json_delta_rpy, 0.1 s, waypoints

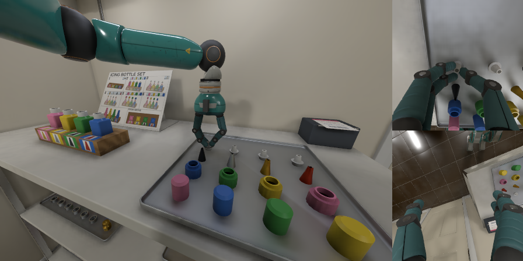R 398 -317 367, 0 0 -100, 0 100 0, 126, tips 0 -75 146, 12 74 147, -12 74 147. L 495 263 35, 0 -1 -100, 31 -95 1, 3, tips 0 11 145, 12 -11 147, -12 -7 145. Base. Head 39 20. Camera 180 59 207, 73 59 -34, 63 -78 0

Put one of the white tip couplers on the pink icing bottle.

{"right": {"position": {"x": -0.7, "y": 0.7, "z": 0.1}, "rotation": {"roll": 0.2, "pitch": 0.2, "yaw": -0.1}, "index": {"index_x": 0.0, "index_y": -0.1, "index_z": 0.0}, "middle": {"middle_x": 0.0, "middle_y": -0.1, "middle_z": 0.0}}, "left": {"position": {"x": 0.0, "y": 0.0, "z": 12.0}, "rotation": {"roll": 0.3, "pitch": -0.3, "yaw": 0.0}, "grip": 0.00, "thumb": {"thumb_x": 0.0, "thumb_y": -2.3, "thumb_z": -1.6}, "index": {"index_x": 0.0, "index_y": 4.3, "index_z": -0.9}, "middle": {"middle_x": 0.0, "middle_y": 1.0, "middle_z": 0.0}}, "base": {"forward": -0.1, "left": 0.1, "turn_left": 0.0}}
